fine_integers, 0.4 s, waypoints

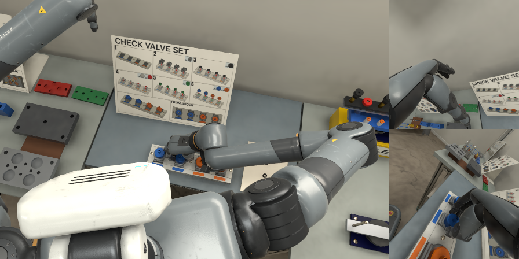R 374 -95 50, -1 1 -100, 42 91 0, 30, tips 17 21 123, 25 67 125, 6 68 124, -14 43 57. L 624 47 506, 0 0 -100, -100 0 0, 96, tips 17 13 122, 29 -106 123, 6 -107 125, -18 -107 121. Camera 24 -73 1032, 41 -9 -91, -21 -98 0
37438,-9481,5005,-6674,-30636,-62,3045,1650,2051,12349,2535,6727,12497,560,6765,12401,-1358,4305,5658,62435,4727,50624,22211,-22216,0,9600,1693,1265,12196,2906,-10598,12349,560,-10691,12459,-1799,-10699,12100

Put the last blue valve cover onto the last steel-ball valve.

37462,-9448,5547,-6668,-30632,-40,4899,1649,1429,12349,2655,7839,12502,560,8039,12406,-1355,3989,6387,62451,4716,50609,22204,-22223,-4,9600,1693,1265,12196,2906,-10598,12349,560,-10691,12459,-1799,-10699,12100
